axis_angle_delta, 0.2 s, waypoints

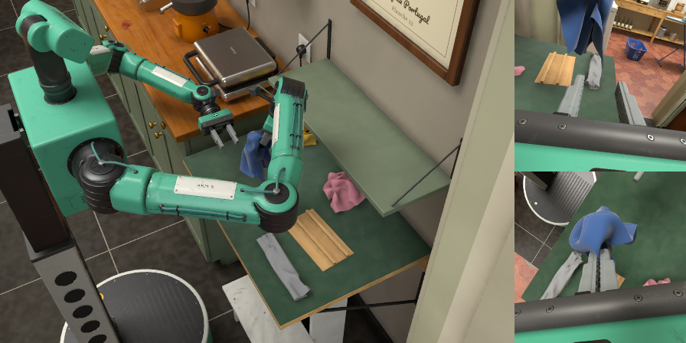R 549 -121 329, -27 26 -93, 71 71 -1, 3. L 491 36 213, 0 -98 -17, -100 0 5, 41. Base. Camera 25 -1251 1504, 27 63 -72, 89 -45 -5

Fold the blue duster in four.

right position: 0.1 -0.1 -0.1; rotation: 0.66 0.57 0.49 0.1; gripper: 0.1
left position: 0.1 -3.8 -0.9; rotation: -0.50 0.86 0.08 6.5; gripper: 4.0
base: 0.0 0.0 0.0
